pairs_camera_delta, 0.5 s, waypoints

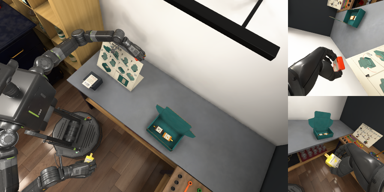R -318 374 951, 0 9 100, 100 5 -1, 43, tips 15 18 125, 21 78 125, 4 74 125, -12 71 122, -27 72 110. L -41 -296 1259, 35 8 93, -66 -69 30, 44, tips 16 -19 124, 21 -76 125, 4 -80 126, -12 -72 121, -27 -74 109. Base. Camera 1374, 8 -40 -91

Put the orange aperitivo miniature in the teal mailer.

R: position x=+0 y=+0 z=+0 rotation rx=+0.0 ry=+0.1 rz=+0.0 grip=-15 thumb thumb_x=+2 thumb_y=+16 thumb_z=-3 index index_x=+0 index_y=-11 index_z=-2 middle middle_x=+0 middle_y=-5 middle_z=-1 ring ring_x=+0 ring_y=+0 ring_z=+0 little little_x=+0 little_y=+0 little_z=+0 | L: position x=-41 y=+113 z=-44 rotation rx=-4.8 ry=-9.3 rz=-9.0 grip=-16 thumb thumb_x=-1 thumb_y=-16 thumb_z=-3 index index_x=+0 index_y=+7 index_z=-1 middle middle_x=+0 middle_y=+9 middle_z=-2 ring ring_x=+0 ring_y=-1 ring_z=+0 little little_x=+0 little_y=-1 little_z=+0 | base forward=+0 left=+0 turn_left=+0.0
